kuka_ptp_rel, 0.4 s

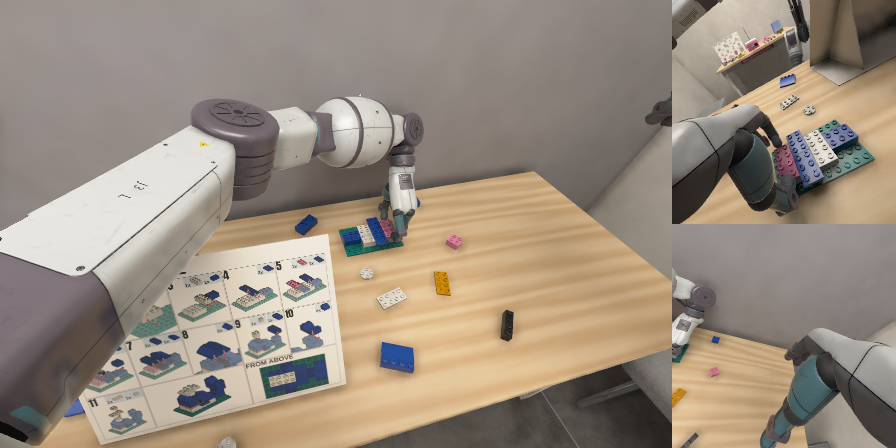R joints 90 69 -29 118 -109 95 -144, 652 -397 406, 0 0 -100, 100 0 0, 119, tips 21 -14 152, 30 130 154, 6 130 155. L joints 113 6 -106 47 127 -95 -116, 769 -31 33, -5 10 -99, 91 42 0, 33, tips 24 -21 138, 24 -94 139, 9 -56 80. Torso joints 403. Base. Head 11 46. Camera 223 15 595, 68 13 -72, 19 -98 0

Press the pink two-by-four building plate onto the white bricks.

R: PTP_REL {A1 -0.03, A2 0.17, A3 0.12, A4 0.19, A5 0.14, A6 -0.02, A7 0.09}
L: PTP_REL {A1 0.42, A2 0.42, A3 0.32, A4 1.07, A5 -0.03, A6 0.02, A7 0.71}
L: GRIP(18.3)
